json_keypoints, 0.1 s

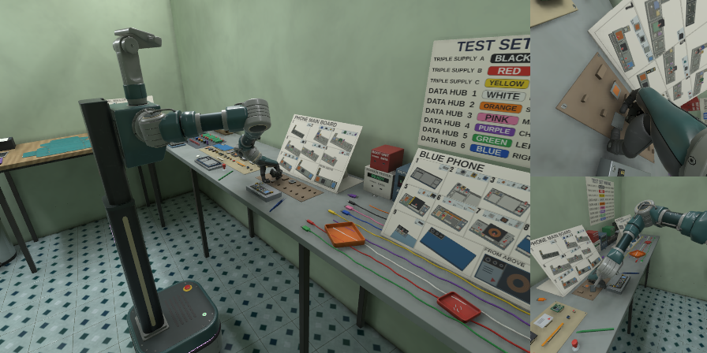R 543 -168 3, 0 -38 -93, 99 -11 5, 18, tips 17 24 107, 17 70 107, 7 44 74, -10 40 66, -22 39 59. Base. Camera -192 -1189 565, 51 76 -39, 82 -58 -5
{"arm": {"points": [542.8, -122.1, 114.2, 524.1, -165.6, 2.3, 561.9, -169.8, 4.1], "thumb": [17.3, 23.7, 106.9], "index": [16.9, 69.9, 107.4], "middle": [6.5, 43.6, 74.1], "ring": [-9.9, 40.1, 65.8], "little": [-21.6, 39.2, 59.3]}, "base": [0.0, 0.0, 0.000]}

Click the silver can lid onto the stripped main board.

{"arm": {"points": [542.8, -122.0, 114.5, 524.2, -165.6, 2.6, 561.6, -169.7, 4.4], "thumb": [17.3, 25.1, 106.3], "index": [16.9, 69.0, 107.4], "middle": [6.5, 43.6, 74.2], "ring": [-10.0, 40.1, 65.8], "little": [-21.4, 39.9, 59.5]}, "base": [0.0, -0.1, 0.000]}
